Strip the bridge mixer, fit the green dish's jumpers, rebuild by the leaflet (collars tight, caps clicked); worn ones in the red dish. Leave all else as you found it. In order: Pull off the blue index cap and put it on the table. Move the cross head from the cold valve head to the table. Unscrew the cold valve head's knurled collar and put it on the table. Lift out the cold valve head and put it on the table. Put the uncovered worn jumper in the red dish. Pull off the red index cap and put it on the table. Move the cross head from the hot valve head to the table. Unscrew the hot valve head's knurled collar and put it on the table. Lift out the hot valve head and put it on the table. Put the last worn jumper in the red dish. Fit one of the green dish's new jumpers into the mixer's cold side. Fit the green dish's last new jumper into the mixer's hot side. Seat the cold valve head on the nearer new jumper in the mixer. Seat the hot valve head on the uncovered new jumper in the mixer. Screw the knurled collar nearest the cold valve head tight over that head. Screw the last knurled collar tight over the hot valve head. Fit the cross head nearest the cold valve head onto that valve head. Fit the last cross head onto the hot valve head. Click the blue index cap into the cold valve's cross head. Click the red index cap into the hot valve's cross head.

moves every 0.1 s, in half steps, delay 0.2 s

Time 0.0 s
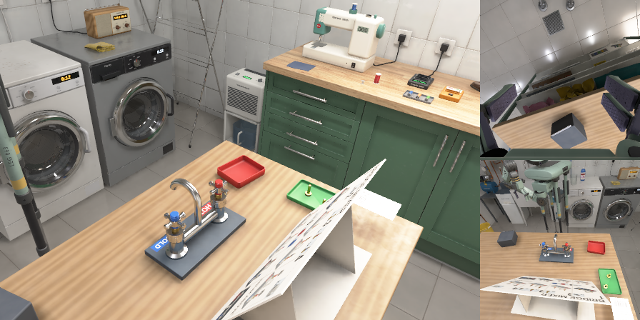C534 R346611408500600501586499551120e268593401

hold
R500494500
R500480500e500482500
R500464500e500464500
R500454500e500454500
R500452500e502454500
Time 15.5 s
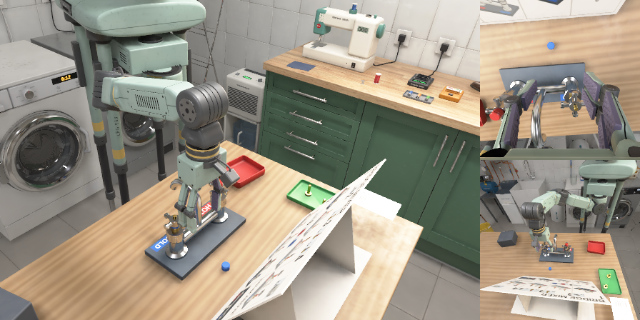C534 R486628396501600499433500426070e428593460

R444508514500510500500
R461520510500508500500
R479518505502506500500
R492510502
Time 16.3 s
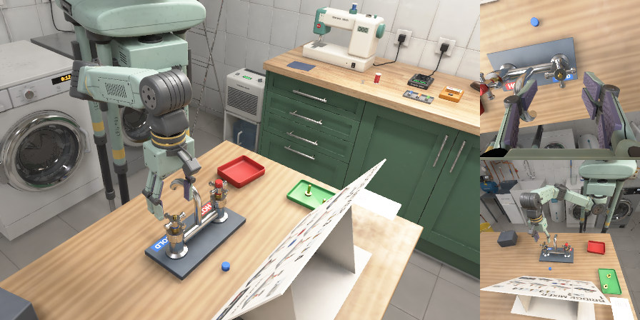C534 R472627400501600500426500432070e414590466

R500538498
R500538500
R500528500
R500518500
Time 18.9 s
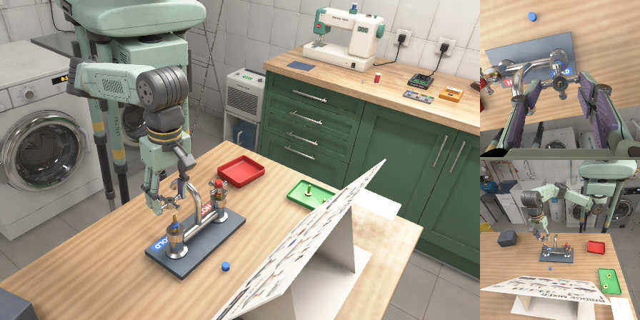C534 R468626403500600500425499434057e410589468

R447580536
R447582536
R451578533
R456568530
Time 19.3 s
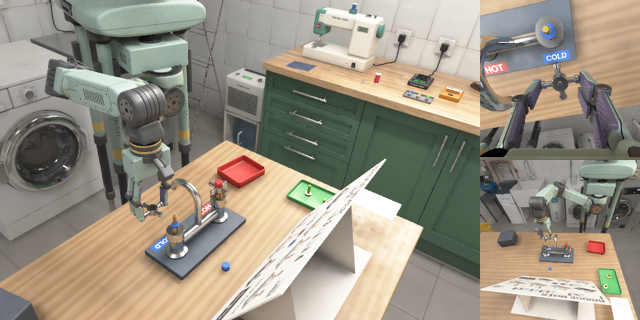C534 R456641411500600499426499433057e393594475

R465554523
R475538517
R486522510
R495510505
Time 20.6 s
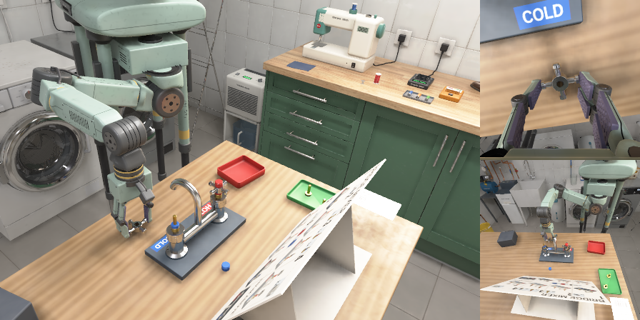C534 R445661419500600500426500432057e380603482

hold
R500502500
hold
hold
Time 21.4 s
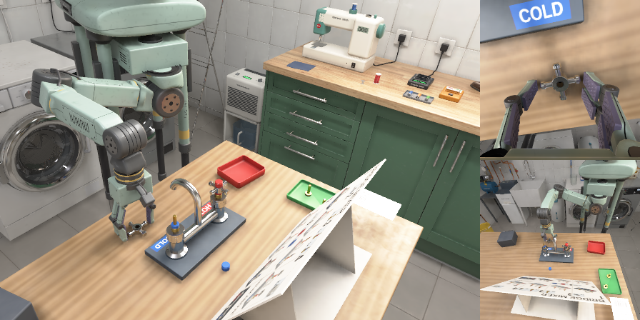C534 R445663419500600500426500432069e380604482

R514440490500548500500e520482489
R524436481500566500500e531472484
R533436477500578498500e539476476
R537438474500588498500e543480473
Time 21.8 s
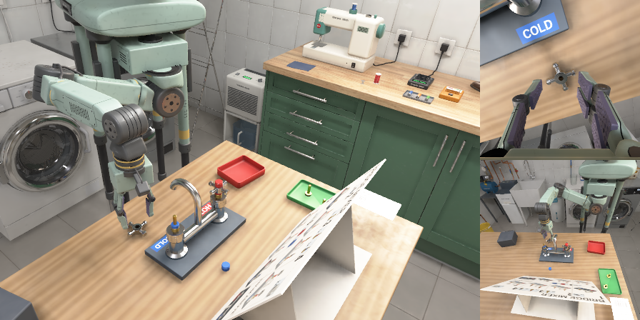C534 R447651417500600500412500452052e382600481

R535440475500594500500e544484472
R535440475500598500500e547482474
R537442474498604500500e551470481
R536450472498606500500e554466484
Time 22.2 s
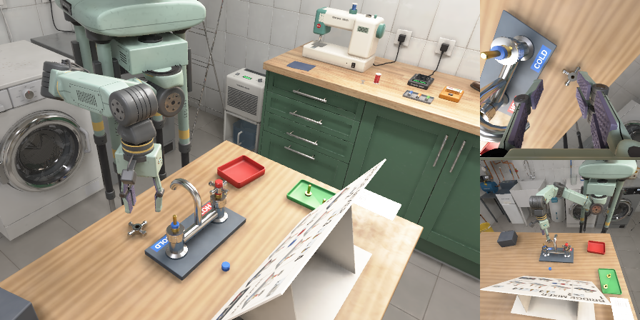C534 R454638412500600501401500517052e391596476

R538462472498604499500e550484479
R542478471498602499500e552492476
R543490468500600498500
R538494472500594498500e546500478
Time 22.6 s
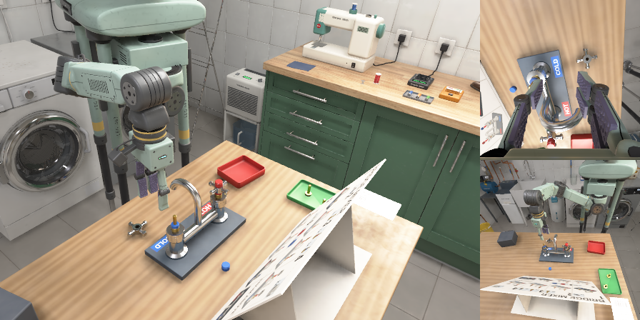C534 R463628406500600500442500582052e402590471

R528498479498584500500e532508481
R519500485498576500500e522500490
R512500491498564500500
R505500497500538500500
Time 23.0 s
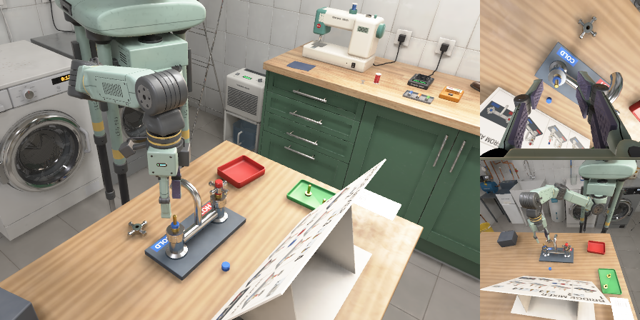C534 R470627400500600500507500600052e412590466

R502500500
hold
hold
R500512500
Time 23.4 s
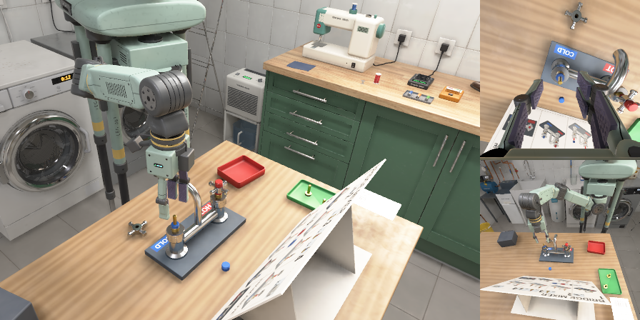C534 R471627399500600501530500595052e415589466

R500528500
R500546500
R500556500
R500554500
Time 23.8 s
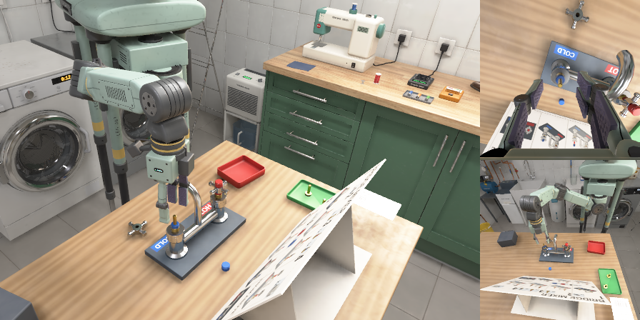C534 R471633400500600500530500595052e413591466

R498550500
R498538500
R500530500498500499500
R500522500
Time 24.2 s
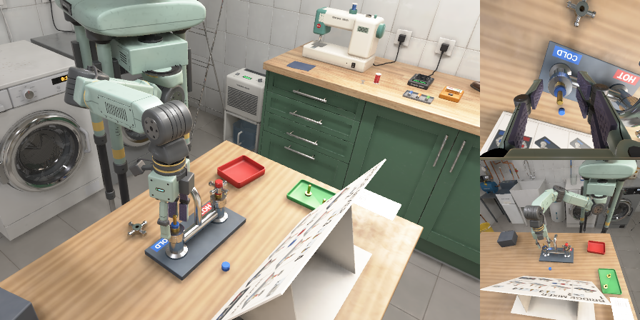C534 R471642400500600500530500595052e410594465

R500512500
R500504500
R500502500
R500500500500500500477
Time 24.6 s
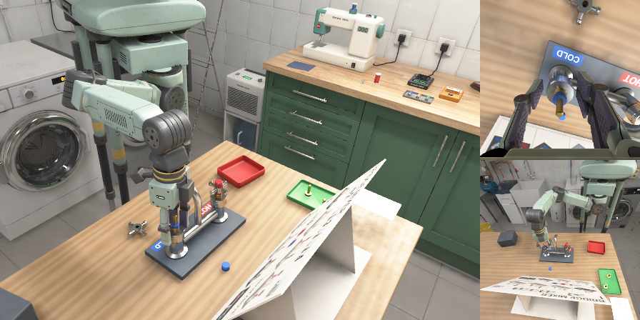C534 R471646400500600499530501595052e409596465

hold
hold
hold
hold
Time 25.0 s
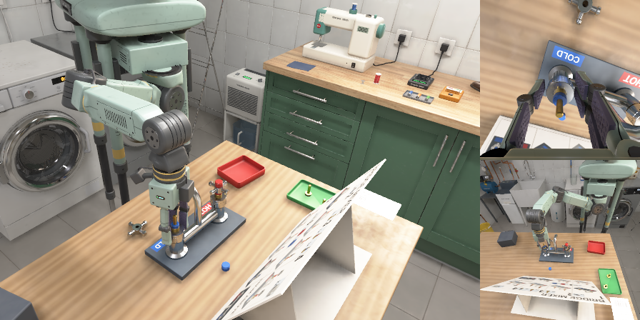C534 R471646400500600499530501595042e408596465

hold
hold
hold
hold
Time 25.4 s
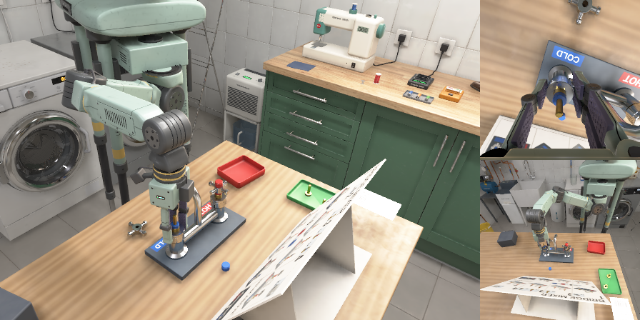C534 R471646400500600499530501595038e408596465

hold
R499500496500454500500
R499500494500406502500
R500500494500386502500
R502500493500386502500
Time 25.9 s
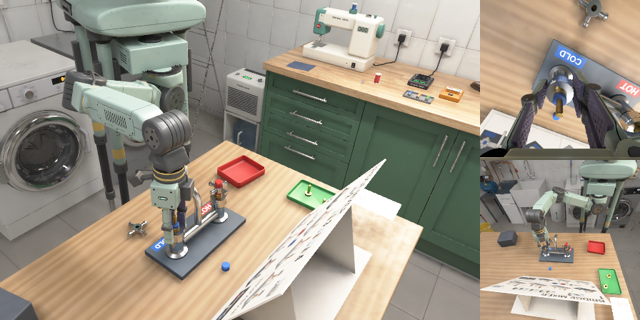C534 R471646399500600499507501600038e408597464

R503500495502386501500
R503500495502388501500
R505500497500386502500
R505500497500386502500
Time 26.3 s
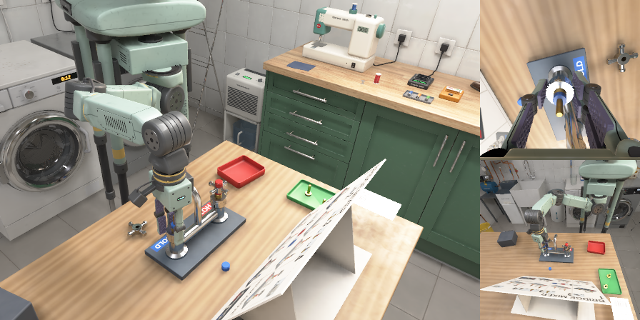C534 R472646398501600500430500571038e409601462

R506500499500386502500
R506500500500388502500
R506500500500386502500
R505500503500386502500
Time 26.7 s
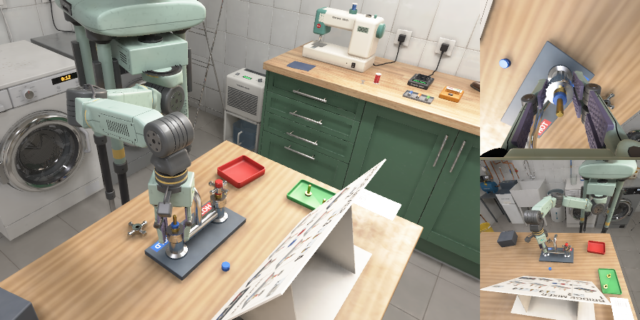C534 R473646397501600500400501495038e410605460

R505500503499386502500
R503500505499386502500
R503500505499388502500e499494502
R501500506499386502500
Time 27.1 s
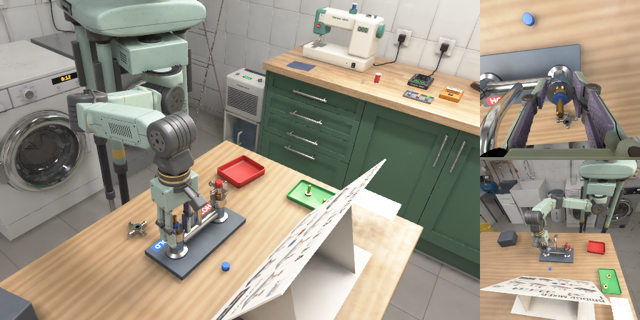C534 R474646398500600501439501421038e411607459

R500500506500386502500
R499500504500386500500
R497500505500388500500e493490506
R497500505500388502500
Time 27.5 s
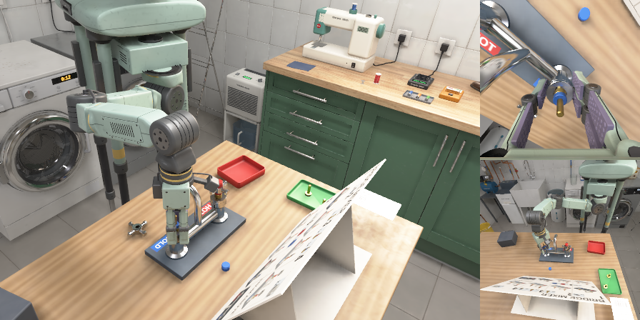C534 R474646399500600500520500402038e411608459

R495500503500386502500
R494500501500388502500
R494500501500384502500e495490505
R494500500500386502500
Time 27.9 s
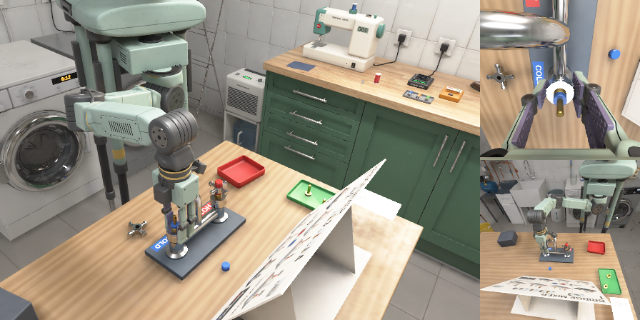C534 R474646401500600500586500449038e409608460

R494500500501386504500e499496502
R495500497501396504500
R498500499500436502500
R500500498499478502500
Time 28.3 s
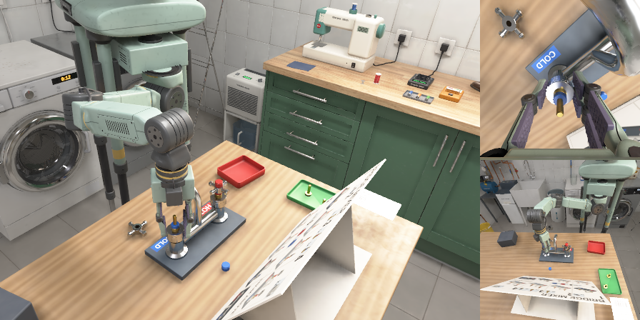C534 R472646401501600500592499540038e408608460

hold
hold
R500500500498500500510
R500500500498500500509
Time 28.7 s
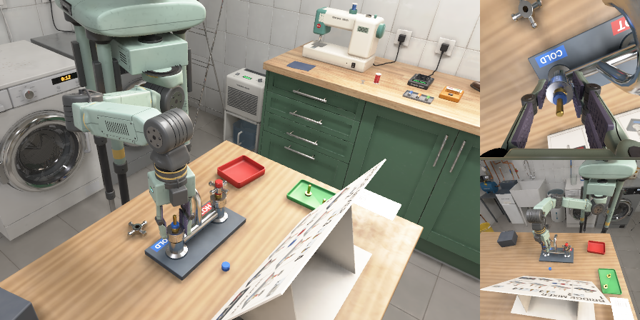C534 R472646401500600500587499549038e408608460

hold
hold
R500500500500508502500
R502500500500548500500
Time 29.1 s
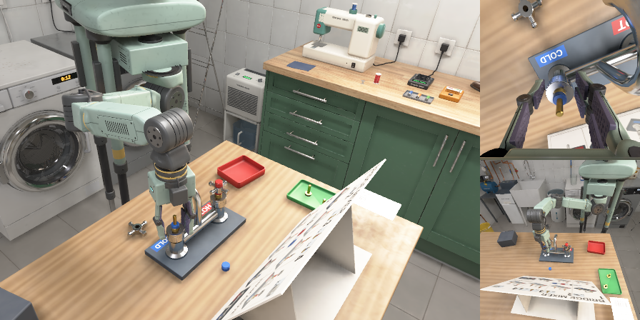C534 R472646401500600500587500549047e408608460

R506500500500590500500
R506500500500610498500
R506500500500612498500
R504500499500614498500
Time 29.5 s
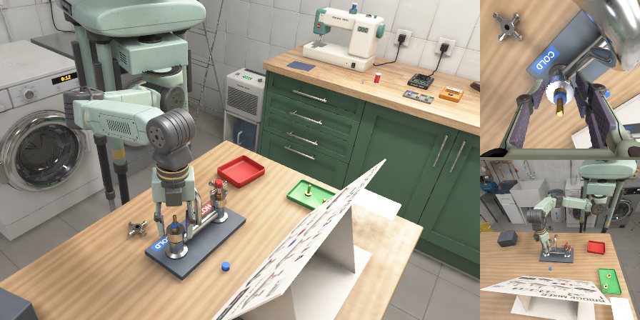C534 R473646401500600500600500505047e408607461

R505500497500614498500
R505500495500614500500
R505500495500614500500
R503500495500614498500
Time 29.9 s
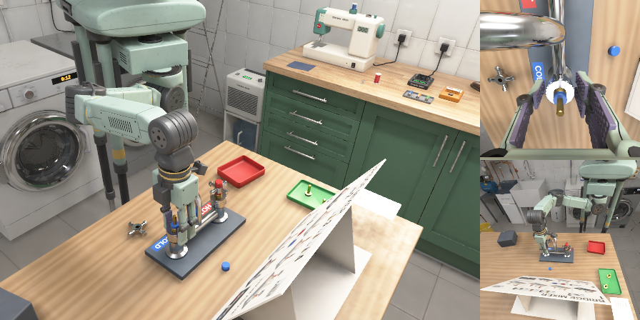C534 R474646400500600500569500428047e409604461

R500500494500614498500
R499498494500614498500
R499498494498614499500
R497500495498616500500e504474509
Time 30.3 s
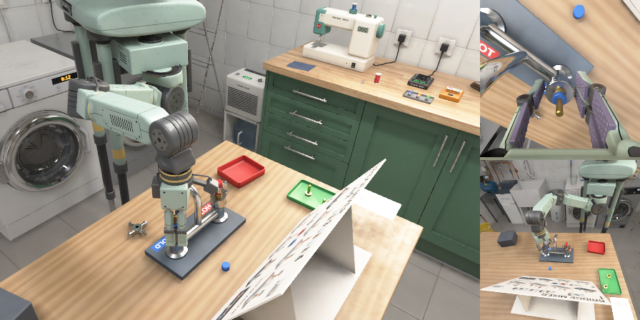C534 R474646399500600501491501400047e411600462

R495500495500616500500e502492501
R495500495500614498500
R495502497500616498500
R494500500498614499500e494506500
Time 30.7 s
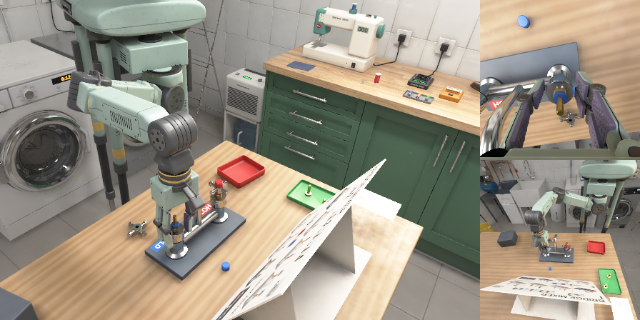C534 R474646398500600501418500442047e412597463

R494498501498616499500
R494500500500614498500e494502501
R494500501500612500500e496504499
R495500503500612500500
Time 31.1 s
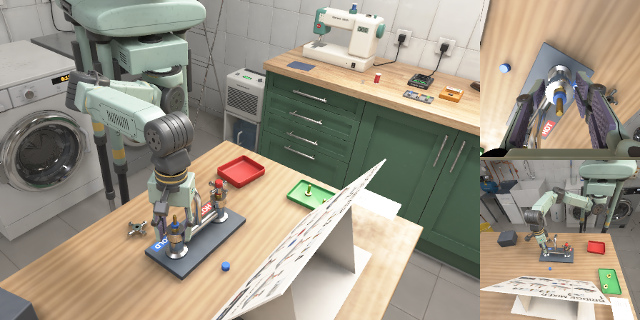C534 R472646398500600500403500524047e411597464

R497500505500614498500e492504502
R498500507500616498500
R498502507500614498500e497492505
R500500506500614500500
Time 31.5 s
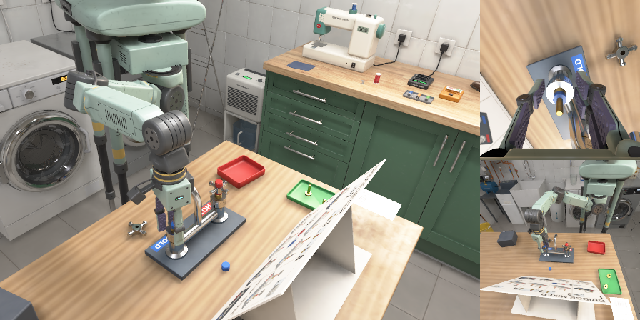C534 R471646399500600500454500589047e410597464

R500500506500608500487e499498502
R500498502500568498500
R500500500500526498500
hold
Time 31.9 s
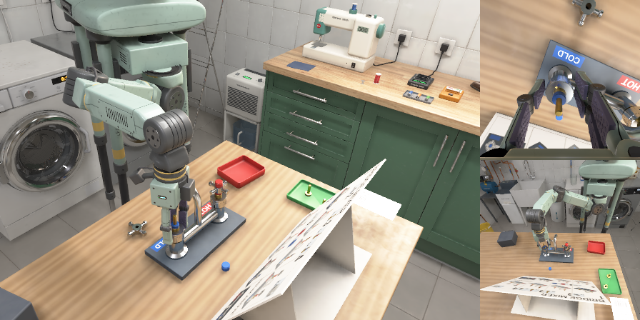C534 R471646400500600500531500595044e409595465

hold
R500500500500500500493
R500500500500492500504
R500500498500452502500
